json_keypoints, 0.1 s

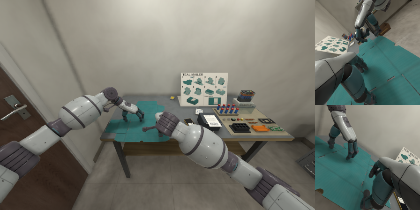R 716 -16 50, 20 0 -98, 98 4 20, 28, tips 24 24 133, 25 92 135, 8 54 93. L 822 177 29, 14 -2 -99, -4 100 -2, 87, tips 21 -4 153, 30 -111 155, 6 -112 154. Base. Head 0 34. Camera 239 0 559, 82 0 -57, 0 -100 0
{"right": {"points": [692.0, -15.6, 167.9, 692.8, -16.6, 45.5, 740.0, -14.4, 55.3], "thumb": [23.7, 24.4, 133.3], "index": [24.6, 91.9, 135.0], "middle": [8.3, 54.3, 93.5]}, "left": {"points": [804.7, 179.3, 147.7, 819.1, 230.9, 27.7, 823.9, 123.8, 30.1], "thumb": [21.4, -4.2, 153.2], "index": [29.8, -111.3, 155.0], "middle": [5.9, -112.2, 154.4]}, "base": [0.0, 0.0, 0.000], "head": [-0.001, 0.601]}

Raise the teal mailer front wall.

{"right": {"points": [636.0, 15.7, 158.8, 651.6, 15.1, 37.4, 697.3, 15.8, 52.9], "thumb": [23.9, 23.5, 133.7], "index": [24.4, 92.1, 134.2], "middle": [8.4, 54.3, 93.8]}, "left": {"points": [803.4, 178.0, 136.6, 817.9, 229.8, 16.7, 821.6, 122.8, 18.8], "thumb": [21.1, -3.7, 153.2], "index": [29.8, -111.1, 155.0], "middle": [5.9, -112.1, 154.5]}, "head": [-0.004, 0.601]}
